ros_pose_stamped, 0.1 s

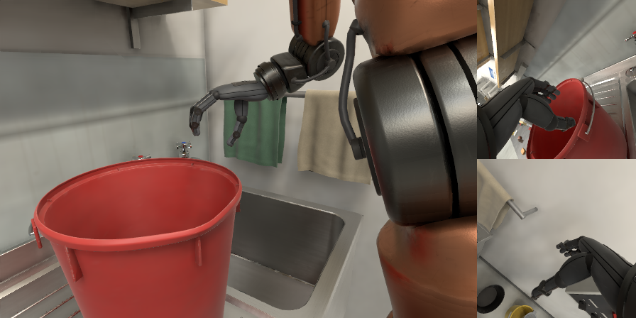R 484 64 1359, 0 0 -100, 100 0 0, 81, tips 13 -10 103, 18 89 104, 3 90 105, -11 90 102. L 202 493 1214, -23 31 -92, 61 -70 -38, 51, tips 13 -8 105, 18 -71 106, 3 -71 105, -10 -71 102. Camera -182 203 1324, 80 51 -31, 53 -85 -1
right_pose: {position: {x: 0.4842, y: 0.0640, z: 1.3590}, orientation: {x: -0.708, y: -0.707, z: 0.000, w: 0.000}}
right_gripper: {position: 0.0806}
right_thumb: {thumb_x: 0.0125, thumb_y: -0.0103, thumb_z: 0.1033}
right_index: {index_x: 0.0178, index_y: 0.0890, index_z: 0.1043}
right_middle: {middle_x: 0.0033, middle_y: 0.0896, middle_z: 0.1053}
right_ring: {ring_x: -0.0106, ring_y: 0.0899, ring_z: 0.1022}
left_pose: {position: {x: 0.2019, y: 0.4934, z: 1.2140}, orientation: {x: -0.919, y: -0.341, z: 0.053, w: 0.189}}
left_gripper: {position: 0.0510}
left_thumb: {thumb_x: 0.0127, thumb_y: -0.0075, thumb_z: 0.1047}
left_index: {index_x: 0.0177, index_y: -0.0712, index_z: 0.1056}
left_middle: {middle_x: 0.0034, middle_y: -0.0711, middle_z: 0.1052}
left_ring: {ring_x: -0.0105, ring_y: -0.0715, ring_z: 0.1022}

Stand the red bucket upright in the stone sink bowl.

right_pose: {position: {x: 0.4839, y: 0.0641, z: 1.3591}, orientation: {x: -0.708, y: -0.707, z: 0.000, w: 0.000}}
left_pose: {position: {x: 0.1904, y: 0.4535, z: 1.2096}, orientation: {x: -0.893, y: -0.408, z: 0.072, w: 0.177}}
left_gripper: {position: 0.0514}
left_thumb: {thumb_x: 0.0128, thumb_y: -0.0072, thumb_z: 0.1047}
left_index: {index_x: 0.0176, index_y: -0.0713, index_z: 0.1056}
left_middle: {middle_x: 0.0034, middle_y: -0.0709, middle_z: 0.1052}
left_ring: {ring_x: -0.0105, ring_y: -0.0713, ring_z: 0.1022}
